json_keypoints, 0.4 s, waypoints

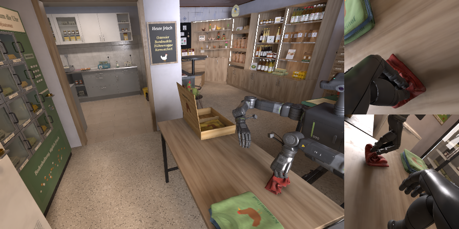R 500 -185 902, 12 29 -95, 35 88 31, 62, tips 15 8 124, 21 85 125, 4 85 125, -12 86 121, -28 88 109. L 466 43 860, -40 -10 -91, -89 -21 41, 0, tips 14 -38 126, 21 -52 126, 3 -51 126, -12 -47 121, -28 -49 109. Base. Camera 1169 528 1543, -23 -88 -42, -96 28 -6
{"right": {"points": [485.9, -219.9, 1016.4, 485.5, -221.7, 889.5, 514.3, -149.1, 915.1], "thumb": [14.7, 8.1, 124.3], "index": [20.9, 85.2, 125.3], "middle": [4.5, 85.3, 124.9], "ring": [-12.3, 85.7, 121.5], "little": [-27.8, 88.1, 109.5]}, "left": {"points": [514.2, 55.2, 969.5, 457.4, 41.2, 864.3, 475.1, 45.5, 856.1], "thumb": [14.3, -37.6, 125.9], "index": [20.6, -52.2, 126.2], "middle": [3.4, -51.3, 125.9], "ring": [-12.4, -47.2, 121.3], "little": [-28.0, -49.3, 109.3]}, "base": [0.0, 0.0, 0.000]}

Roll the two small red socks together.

{"right": {"points": [486.3, -219.4, 1016.8, 485.6, -221.1, 890.0, 514.9, -148.8, 915.4], "thumb": [15.1, 7.3, 124.2], "index": [21.0, 84.4, 125.5], "ring": [-12.3, 85.6, 122.0], "little": [-27.7, 88.3, 109.4]}, "left": {"points": [525.9, 61.9, 968.4, 463.2, 43.9, 867.1, 480.2, 48.7, 857.7], "thumb": [16.9, -58.6, 118.8], "index": [20.6, -41.9, 122.4], "middle": [4.1, -45.6, 123.1], "ring": [-12.4, -47.4, 121.3], "little": [-27.7, -50.1, 109.3]}, "base": [0.0, -0.1, 0.000]}
